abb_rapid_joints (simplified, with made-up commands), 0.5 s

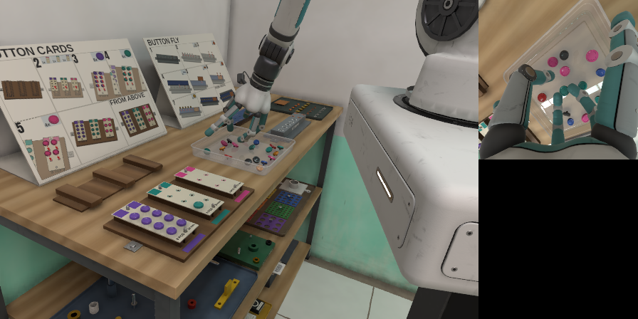R joints 65 48 100 40 22 100, 367 -519 57, 32 -12 -94, -88 33 -34, 34, tips 0 -23 145, 104 -34 136, 16 20 146, -16 21 146, -108 -35 133. Torso joints 780. Base. Camera 264 410 393, 9 -91 -41, -99 -13 8
MoveAbsJ [65.2,47.8,99.9,39.6,22.3,99.5], v10, fine, tool0;
g_MoveTo 33.8;
Set_thumb [0.0,-23.1,145.5];
Set_index [103.9,-34.0,136.4];
Set_middle [15.8,19.6,146.4];
Set_ring [-16.3,20.9,146.4];
Set_little [-108.2,-35.3,133.5];
Set_torso [780.0];
Set_base [0.0,0.0,0.0];

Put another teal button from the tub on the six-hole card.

MoveAbsJ [64.2,40.8,110.1,51.5,26.2,72.5], v150, fine, tool0;
g_MoveTo 32.0;
Set_thumb [0.0,-23.2,145.6];
Set_index [103.7,-33.8,136.7];
Set_middle [14.1,19.4,146.0];
Set_ring [-14.5,20.3,146.1];
Set_little [-108.4,-35.4,133.5];
